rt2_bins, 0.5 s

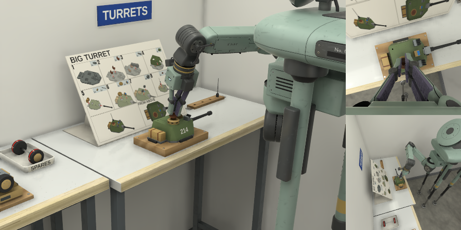R 598 71 119, 34 -5 -94, -15 -99 0, 7. Base. Camera -461 989 612, 71 -61 -34, -65 -76 2

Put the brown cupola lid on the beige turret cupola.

0 129 128 124 128 128 128 255 128 128 128
